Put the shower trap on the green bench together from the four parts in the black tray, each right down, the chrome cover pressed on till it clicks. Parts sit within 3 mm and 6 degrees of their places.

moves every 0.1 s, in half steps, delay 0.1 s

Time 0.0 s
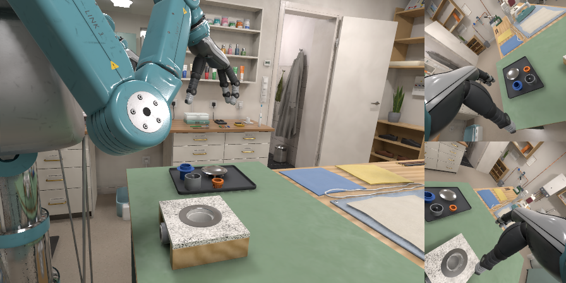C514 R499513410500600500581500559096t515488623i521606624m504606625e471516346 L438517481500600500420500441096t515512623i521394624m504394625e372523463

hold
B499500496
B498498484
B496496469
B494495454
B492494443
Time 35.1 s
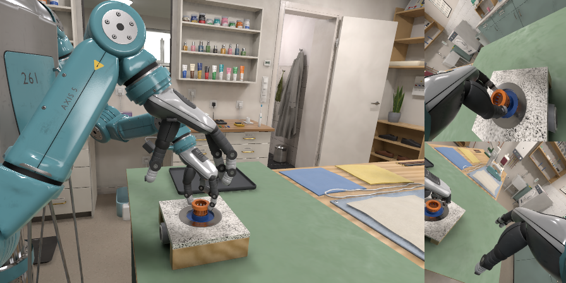C514 R492538352500600500598500518096t515488623i521606624m504606625e439543310 L497578405500600501408500539025t514482624i515428626m507455563e418542458

L500516500
L500514500
L500510500
L500506500
hold
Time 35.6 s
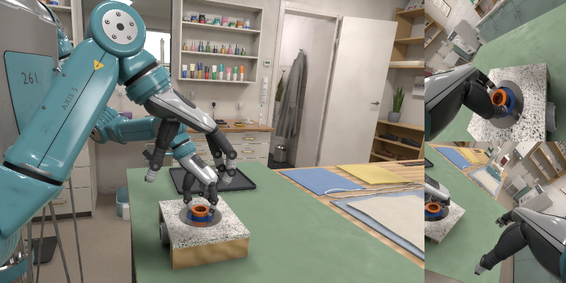C514 R492538352500600500598500518096t515488623i521606624m504606625e439543310 L497581405500600501408500539025t515482624i516428625m507455563e417542457

hold
Lt501490499i501510498
Lt500497500i500503500
Lt500501500i500499500
Lt500501500
Lt500502500i500498500
Lt500502500i500498500
Lt500505500i500494500m500501502
Lt500504500m500501505
Lt500502500m500500506
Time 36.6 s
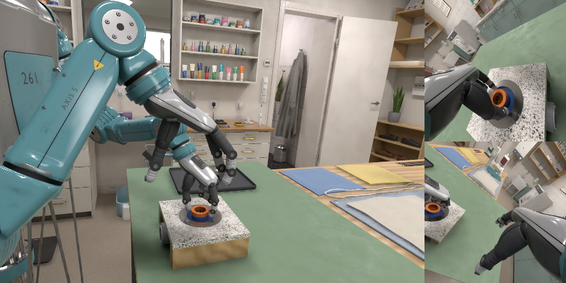C514 R492538352500600500598500518096t515488623i521606624m504606625e439543310 L497581405500600501408500539034t515487624i515421626m507456565e417542457

Lm500500506
L500498500m500500506
L501486504500498500500
L502472515500494500500m500501504
L506460547498488499500
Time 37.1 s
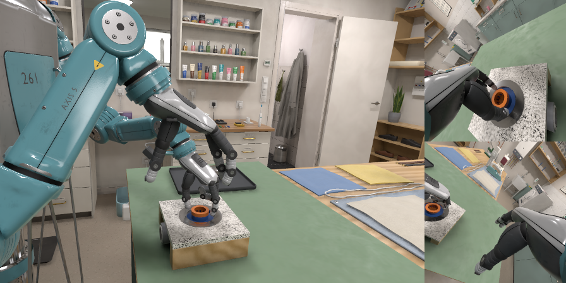C514 R492538352500600500598500518096t515488623i521606624m504606625e439543310 L497578406500600501407500537034t515487624i515420626m507456573e417542458

L508460583500482500500e494488550
L510474607500480500500
L510488613500480500500
L510498613499480502500
L510498613500478500500
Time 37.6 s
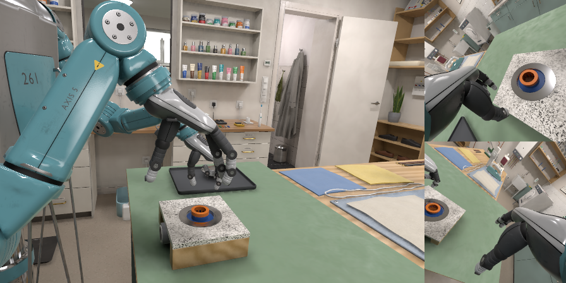C514 R492538352500600500598500518096t515488623i521606624m504606625e439543310 L499572432500600500402500521034t515487624i516420626m507457574e413539472

L512500615500478500500
L511502617500480500500
L511502617500480500500
L510500615502478501500
L510500615502478501500
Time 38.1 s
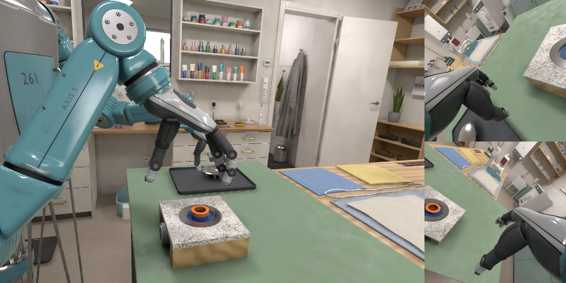C514 R492538352500600500598500518096t515488623i521606624m504606625e439543310 L502573463500600500400500501034t515487624i516420626m507457574e409534483

L510500615500480500500
L512500615500480500500
L512500615500478500500
L510502615501478498500
L510508613502480499500
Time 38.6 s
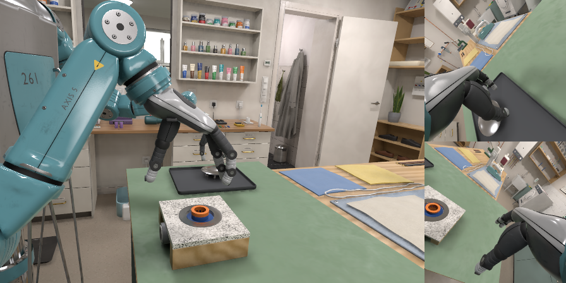C514 R492538352500600500598500518096t515488623i521606624m504606625e439543310 L505573494500600499402500482034t515487624i516420626m507457574e409528490

L510524607502480501500
L510540592500480500500
L505544557500486500500
L501538525502492501500
L500522506502496499500
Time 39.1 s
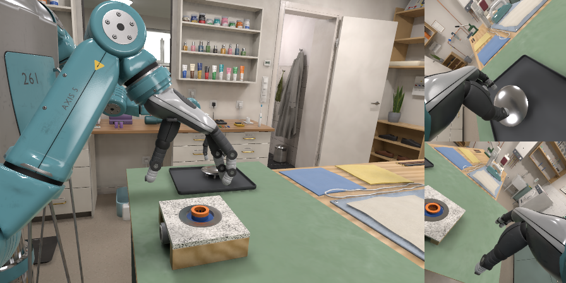C514 R492538352500600500598500518096t515488623i521606624m504606625e439543310 L506581514499600499405499468034t515487624i516420626m507457574e414526490

hold
L501502498
hold
hold
Lt500505501i500492499m499499505
Lt499521499i501475495m498488524
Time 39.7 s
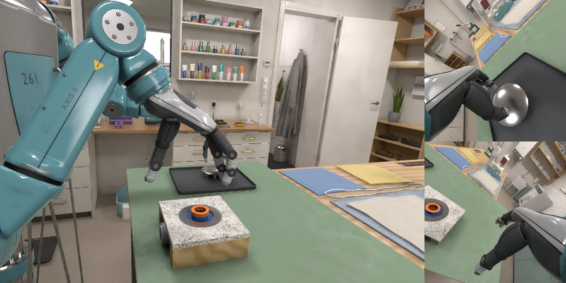C514 R492538352500600500598500518096t515488623i521606624m504606625e439543310 L506582514500600500405500467036t515488624i515418625m506457575e414526489

Lt499535493i504460487m497454540
Lt500539485i505461484m498423530
Lt502529485i505476488m499424510
Lt501517487i503487492
Li501494496
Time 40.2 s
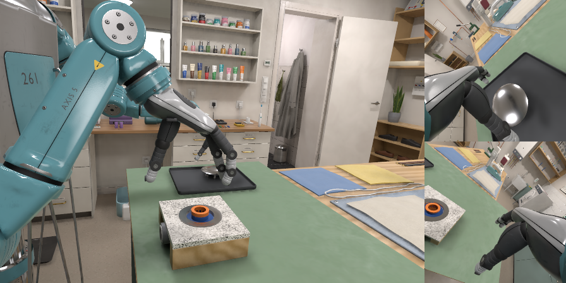C514 R492538352500600500598500518096t515488623i521606624m504606625e439543310 L506582514500600500405500467096t515533610i521374610m504375611e414526489

Lt500504496
L500502500t500498503i500503503m500503503
L500506500t500489509i500510508m500509508
L500514500t500488509i500513510m500512510
L502526499t500489507i500509507m500511508
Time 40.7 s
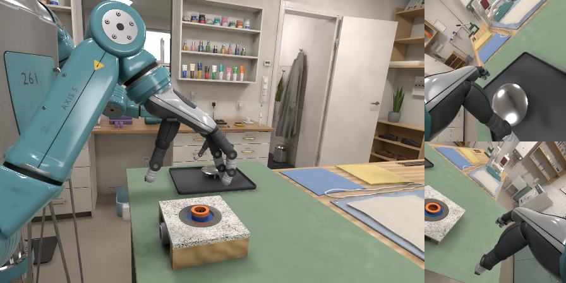C514 R492538352500600500598500518096t515488623i521606624m504606625e439543310 L506584514500600500405500467096t515528614i521378614m504378615e414527489

L502538499i500506504m500506504
L500542500t500500501i500501500m500501500
L500540500t500503498i500504502m500501500
L500532500t500504497i500501501m500501501
L500520500t500499500
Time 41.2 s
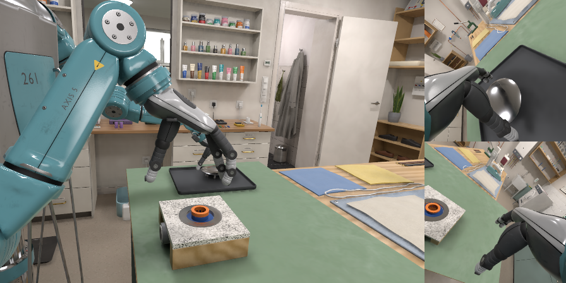C514 R492538352500600500598500518096t515488623i521606624m504606625e439543310 L507594514500600500405500468096t515525616i521385619m504384619e417528485

L500510500t500496502m501500500
Lt500494502i500504501m500502500
Lt500499501i500501500m500501500
Lt500499501i500502501
Lt500502500i500499500m500501501
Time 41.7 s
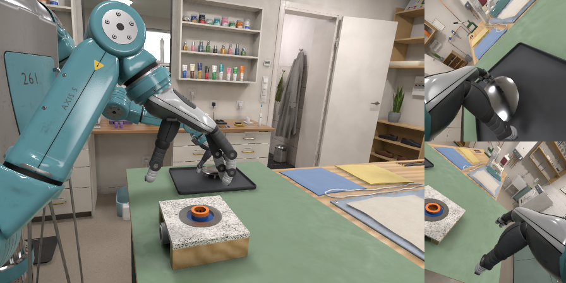C514 R492538352500600500598500518096t515488623i521606624m504606625e439543310 L507595513500600500405500467096t515521618i521387619m504385620e418528485

Lt500496502i500502502m500504503
Lt500496502i500503502
Li500504503m500504503
Lt500496503i500505503m500505503
Lt500496502i500506503m500505502
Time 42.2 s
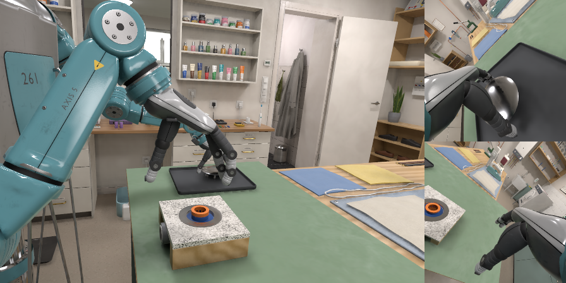C514 R492538352500600500598500518096t515488623i521606624m504606625e439543310 L507595514500600500405500467096t515518620i521390622m504390624e418528485

Lt500495503i500507503m500505502
Lt500493503i500501501m500505501
L500500500t500499501
Lm500505500
Lm500505500
Lt500497501i500501501m500499500
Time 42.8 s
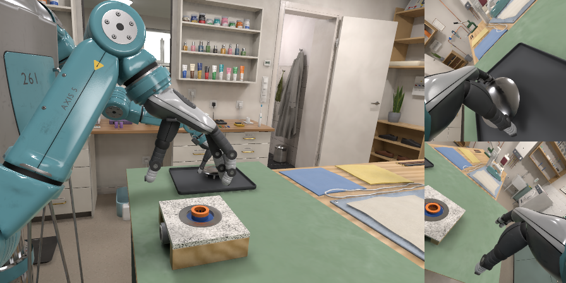C514 R492538352500600500598500518096t515488623i521606624m504606625e439543310 L507595514500600500405500467096t515516622i521393624m504398625e418528485

Lt500490503i500505502m500500501
Lt500485504i500508502m500502500
Lt500483504i500510503m500505500
Lt500485504i500511503
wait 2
Li499509503
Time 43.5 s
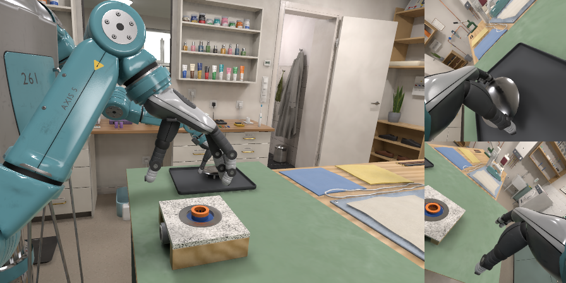C514 R492538352500600500598500518096t515488623i521606624m504606625e439543310 L507595513500600500405500467096t515514622i522394624m504398625e418528485

hold
L500500500
L500494500
L500484500
L502466501
L500454500
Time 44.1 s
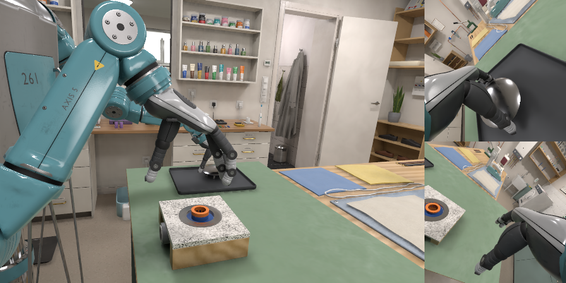C514 R492538352500600500598500518096t515488623i521606624m504606625e439543310 L507592513500600500405500467096t515514623i521394624m504398625e416528486

L500460500
L500474500
L500488500
L500496500
hold
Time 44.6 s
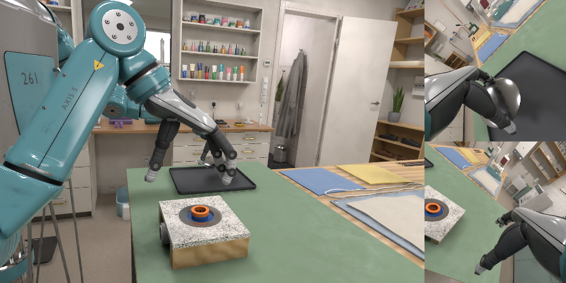C514 R492538352500600500598500518096t515488623i521606624m504606625e439543310 L507585514500600500405500467096t515514623i521394624m504398625e414527488

hold
L501484498500502500500
L500466494500506500500
L499440481498510501500
L496424462498516501500
L493432434498518499500
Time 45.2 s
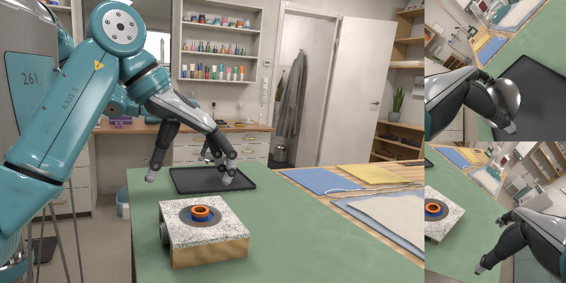C514 R492538352500600500598500518096t515488623i521606624m504606625e439543310 L507576511500600499404499473096t515514623i521394624m504398625e412525491

L492454410498518501500
L491476398496520501500e488508497
L490490393496520501500
L488498393496518501500
L491500392498518501500
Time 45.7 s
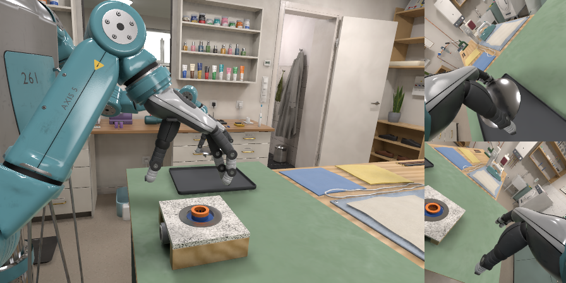C514 R492538352500600500598500518096t515488623i521606624m504606625e439543309 L504567486499600497401499490096t515514623i521394624m504398625e409528490

L491500392498520501500
L491500392496520501500
L490500393496520501500
L490500393498518501500
L493500392498518501500
